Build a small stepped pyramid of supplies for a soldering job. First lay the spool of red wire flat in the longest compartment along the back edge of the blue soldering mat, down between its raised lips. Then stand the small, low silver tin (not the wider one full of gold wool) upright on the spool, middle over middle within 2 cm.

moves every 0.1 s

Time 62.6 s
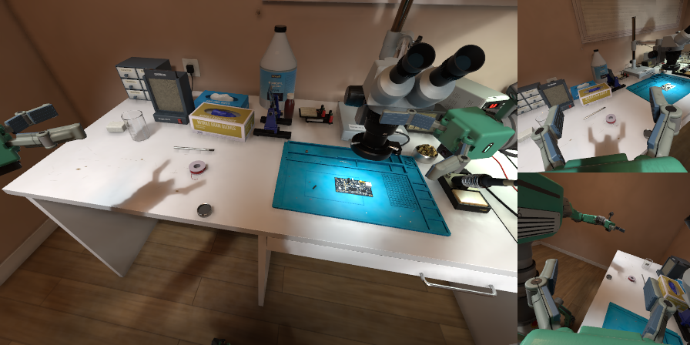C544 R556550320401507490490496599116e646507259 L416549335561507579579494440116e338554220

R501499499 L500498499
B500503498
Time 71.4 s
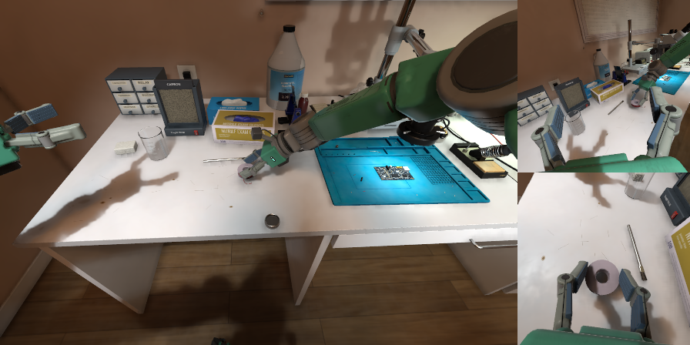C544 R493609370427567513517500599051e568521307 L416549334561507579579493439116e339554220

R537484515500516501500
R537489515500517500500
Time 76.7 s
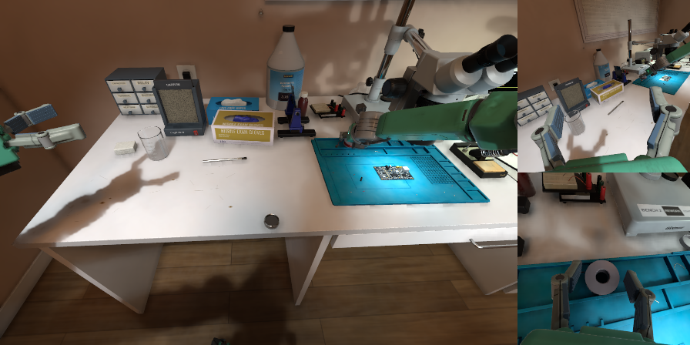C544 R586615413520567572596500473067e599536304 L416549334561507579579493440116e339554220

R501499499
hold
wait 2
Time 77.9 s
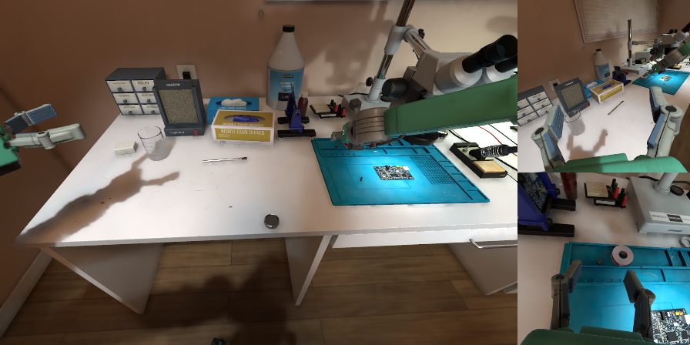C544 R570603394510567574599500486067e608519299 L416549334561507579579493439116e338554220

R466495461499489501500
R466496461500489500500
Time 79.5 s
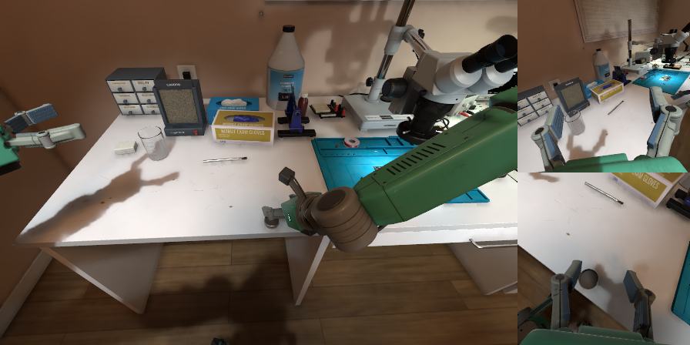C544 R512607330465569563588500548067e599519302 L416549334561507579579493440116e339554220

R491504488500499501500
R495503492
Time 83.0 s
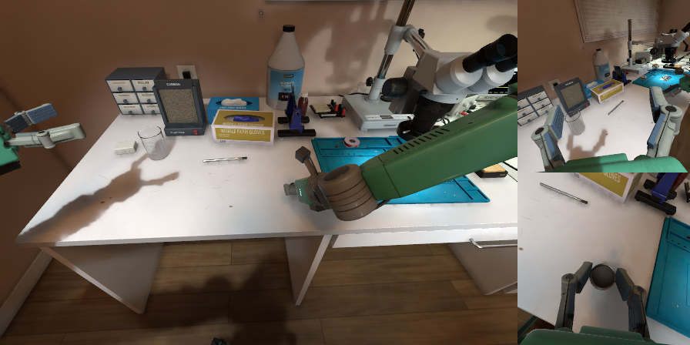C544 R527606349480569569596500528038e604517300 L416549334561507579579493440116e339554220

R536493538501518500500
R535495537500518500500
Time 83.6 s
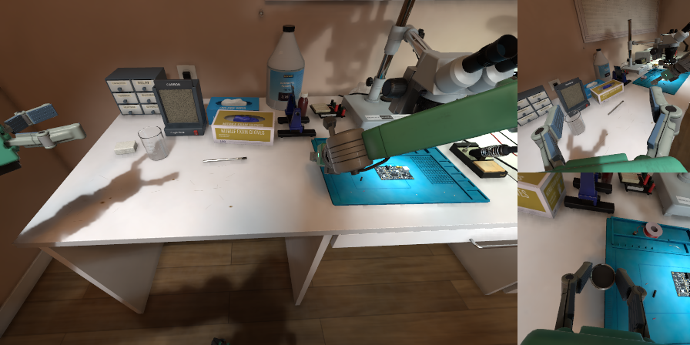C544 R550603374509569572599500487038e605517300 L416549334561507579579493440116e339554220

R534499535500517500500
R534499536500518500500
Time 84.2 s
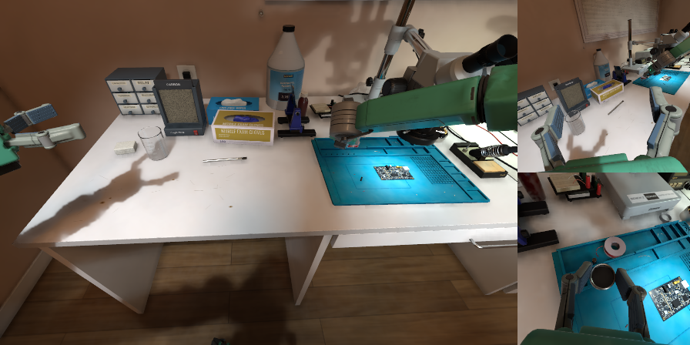C544 R572604399537569562586500450038e597526304 L416549334561507579579493440116e339554220

R532507533501513500500
R527510529501510500500
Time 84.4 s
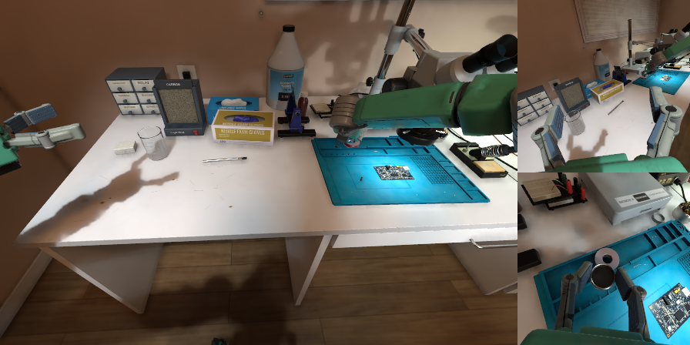C544 R579606406543569558581500441038e592533306 L416549334561507579579493440116e339554220

R520511520
R512511512501501499500
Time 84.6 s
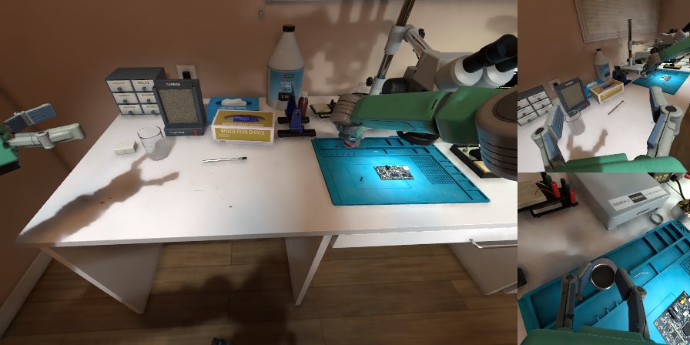C544 R584609412545569556578500437038e588539307 L416549334561507579579493440116e339554219

R506509506
R503508501500500500500
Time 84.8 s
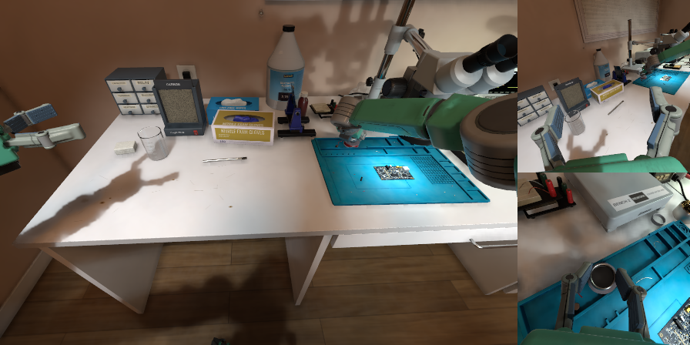C544 R586612413546569556578500437038e585543307 L416549334561507579579493440116e339554220

R501504499
hold
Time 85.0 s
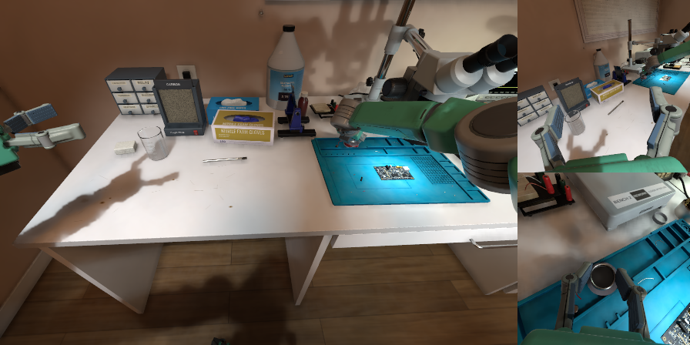C544 R586613414546569556578499437038e585544307 L416549334561507579579493440116e339554220

hold
hold
R501499498500500500517
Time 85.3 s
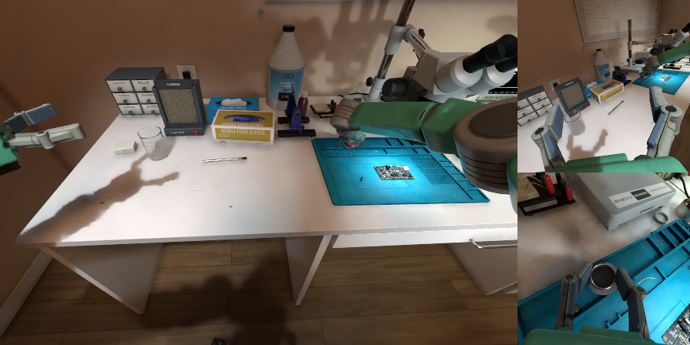C544 R586613414546569556578500437038e585544308 L416549334561507579579493440116e339554220

hold
hold
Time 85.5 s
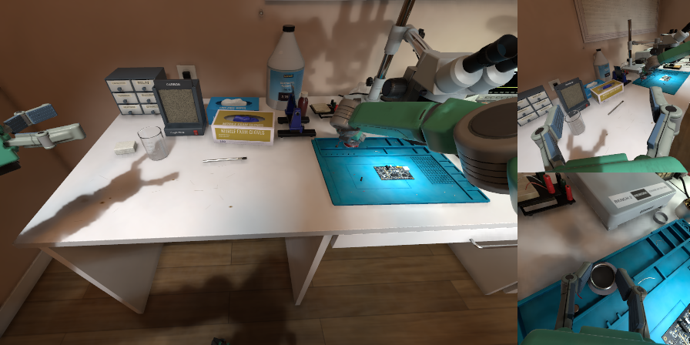C544 R586613414546569556578499437046e585544308 L416549334561507579579493440116e339554220

hold
R501498499
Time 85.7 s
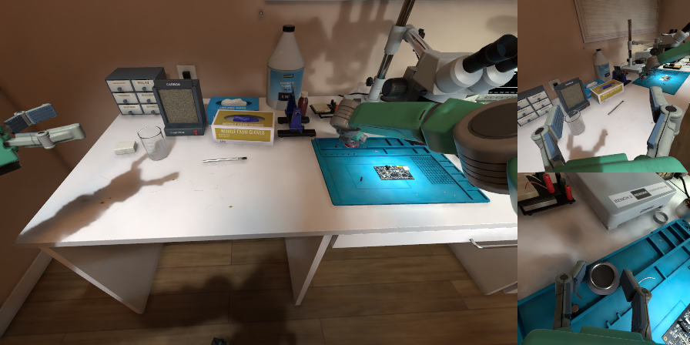C544 R586613414546569556578499437056e585544307 L416549334561507579579493440116e339554220

hold
R499494496
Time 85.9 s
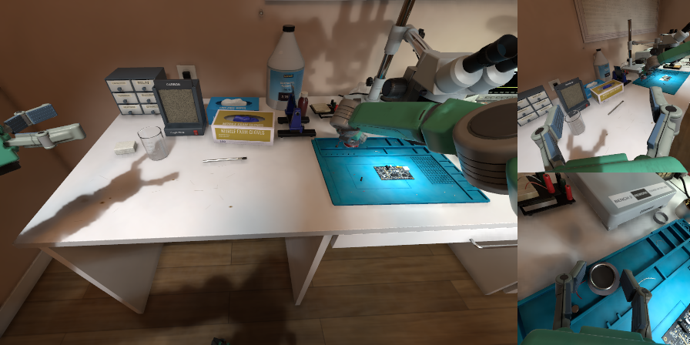C544 R586613414546569556578499437056e585544307 L416549334561507579579493440116e339554220

R497486491
R494479482500500500517
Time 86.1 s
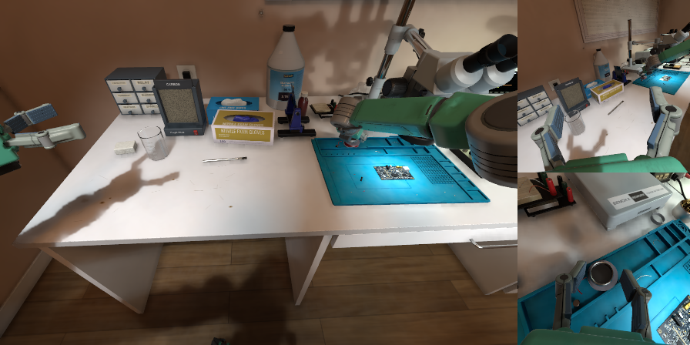C544 R584610411546569556578499437056e587541307 L416549334561507579579493440116e339554219

R491476470
R490477463500500500533
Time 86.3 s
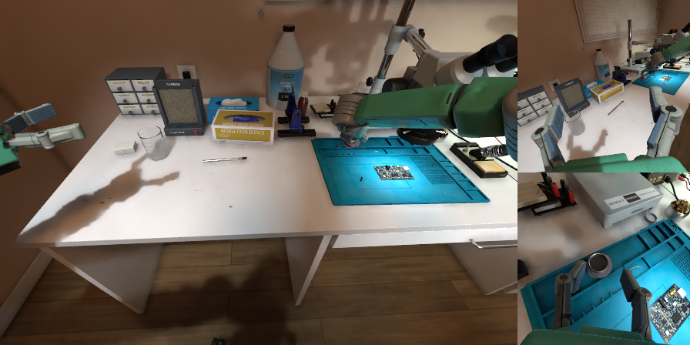C544 R582605404546569556578500437063e592533306 L416549334561507579579493439116e339554220

R491480462
R492486466499500500520
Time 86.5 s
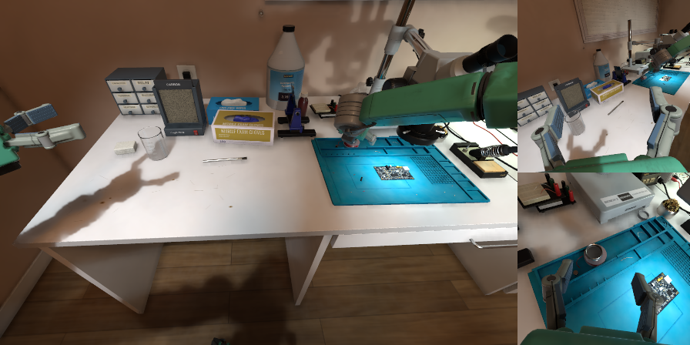C544 R580601396546569557578500438092e597525304 L416549334561507579579493439116e339554220

R494490474
R496493481500501501500
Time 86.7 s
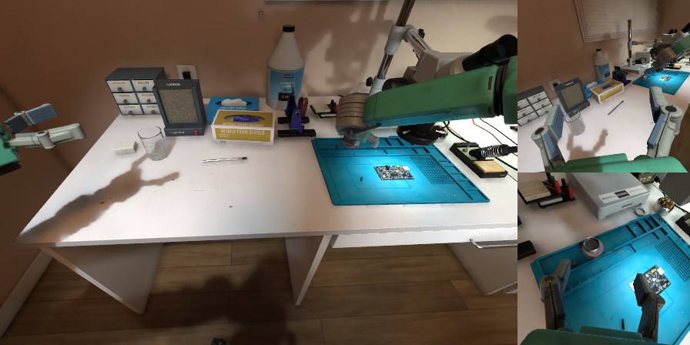C544 R579599391546569557578500438093e600521302 L416549334561507579579493439116e339554220

R497495487
R499497492
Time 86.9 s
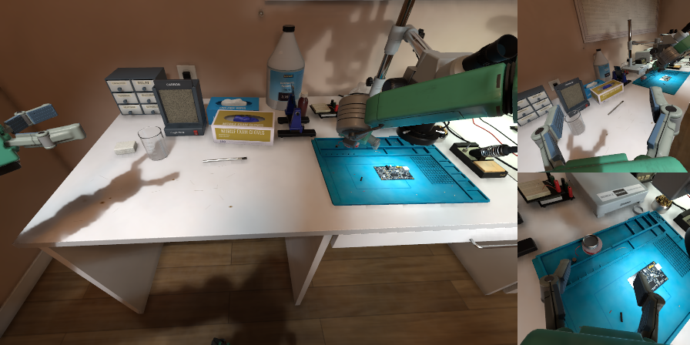C544 R578599389545569556578500437093e601520302 L416549334561507579579493440116e339554220

R500498496
hold
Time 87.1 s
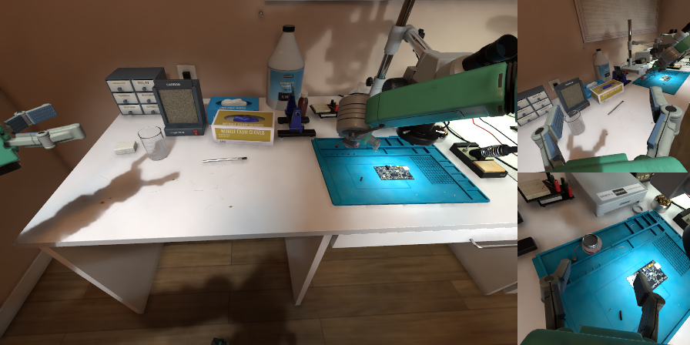C544 R578599389545569556578500437093e602519301 L416549334561507579579493440116e339554220

hold
hold
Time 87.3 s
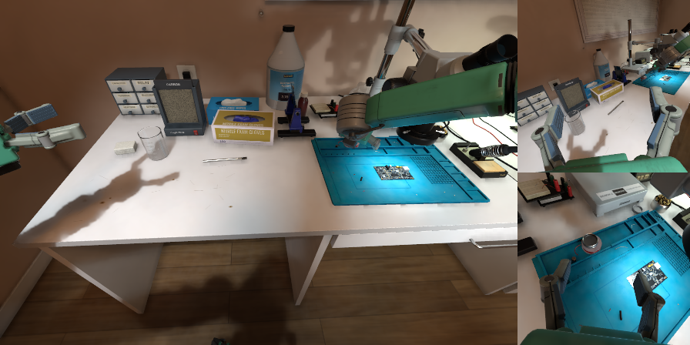C544 R578599389546569556578500437093e602519301 L416549334561507579579493440116e339554220

hold
hold
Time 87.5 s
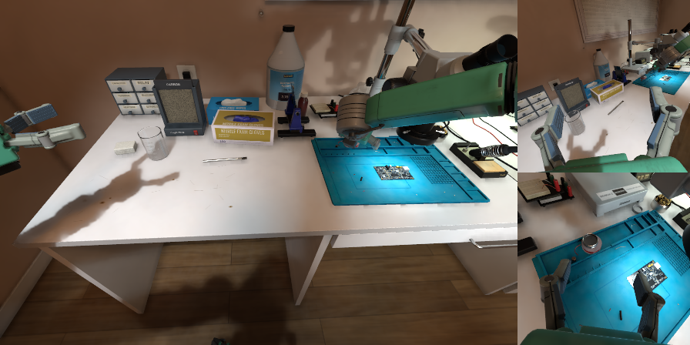C544 R578599389546569556578500437093e602519301 L416549334561507579579493440116e339554220

hold
hold
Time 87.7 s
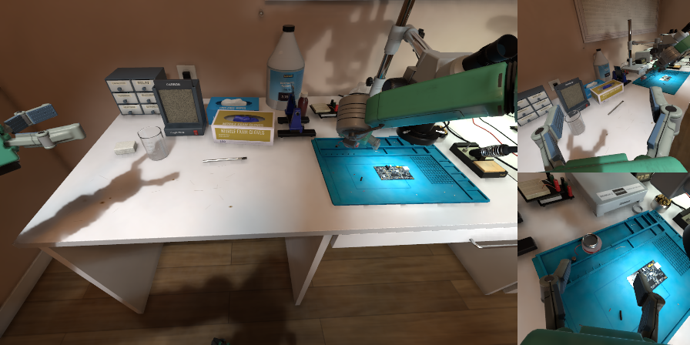C544 R578599389546569556578500437093e602520301 L416549334561507579579493440116e339554220

done
